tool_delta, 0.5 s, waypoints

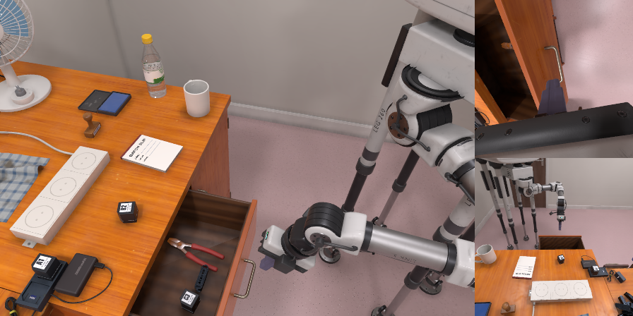R 61 747 385, -42 90 12, 87 44 -23, 0. Camera 1486, 0 72 70, 100 1 0

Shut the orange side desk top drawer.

R501547580537500501500
